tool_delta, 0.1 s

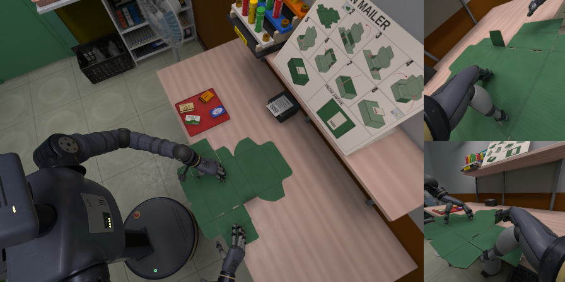R -14 1023 16, -20 57 79, 65 -53 55, 96, tips 15 -12 123, 21 106 124, 4 106 125, -13 107 122, -28 104 102. L -83 1059 267, 2 98 -18, -99 4 14, 96, tips 16 11 123, 21 -106 124, 4 -107 125, -13 -107 122, -28 -104 102. Base. Camera 1926, -7 91 40, 100 7 0

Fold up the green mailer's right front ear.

R501489498502502499500i500500500m500500500r500500500l500500500 L497503512497501499492t502496501m499505502 B500500500
